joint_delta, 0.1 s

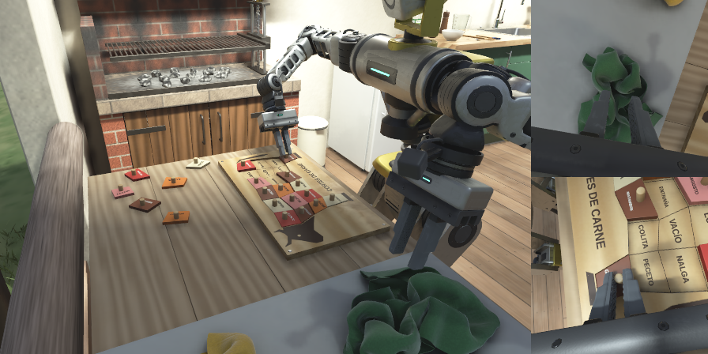R joints 84 94 -109 134 -73 54 -70, 247 -230 34, -6 58 -82, 99 11 1, 10. L joints 128 103 -108 128 -93 99 33, 314 420 173, 25 4 -97, 15 -99 0, 25. Torso joints 394. Base. Camera 613 746 498, -26 -84 -47, -95 30 0

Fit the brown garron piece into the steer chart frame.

R499500499497505500493497 B500500500
